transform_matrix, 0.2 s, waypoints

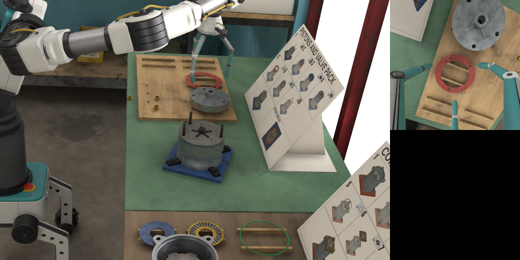R 686 -47 58, 0 0 -100, -99 16 0, 133, tips 0 -73 199, 64 37 199, -63 36 200. Base. Camera 352 -1747 908, 16 83 -53, 99 -13 9
matrix: -0.164 -0.986 -0.004 0.686 -0.987 0.164 -0.001 -0.047 0.001 0.004 -1.000 0.058; gripper: 0.133; thumb: 0.000 -0.073 0.199; index: 0.064 0.037 0.199; middle: -0.063 0.036 0.200
base: 0.000 0.000 0.000

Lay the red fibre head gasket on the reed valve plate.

matrix: -0.171 -0.985 -0.004 0.686 -0.985 0.171 -0.001 -0.047 0.002 0.004 -1.000 0.037
